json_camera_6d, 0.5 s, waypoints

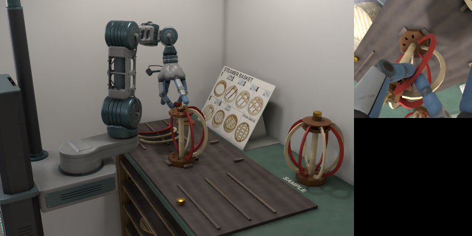R -12 -54 1655, 8 99 7, 92 -10 38, 3, tips 0 -9 158, 115 0 145, 0 13 157, -119 0 143. Base. Camera 753, -2 -94 -35
{"arm": {"position": [-0.012, -0.054, 1.655], "rotation": [-0.388, -0.031, 0.921, 0.918, -0.098, 0.383], "gripper": 0.003, "thumb": [0.000, -0.009, 0.158], "index": [0.115, 0.000, 0.145], "middle": [0.000, 0.013, 0.157], "ring": [-0.119, 0.000, 0.143]}, "base": [0.000, 0.000, 0.000]}

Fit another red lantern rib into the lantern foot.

{"arm": {"position": [-0.015, -0.052, 1.656], "rotation": [-0.388, -0.032, 0.921, 0.918, -0.099, 0.384], "gripper": 0.000, "thumb": [0.000, -0.006, 0.156], "index": [0.115, 0.000, 0.145], "middle": [0.000, 0.010, 0.156], "ring": [-0.119, 0.000, 0.143]}, "base": [0.000, 0.000, 0.000]}
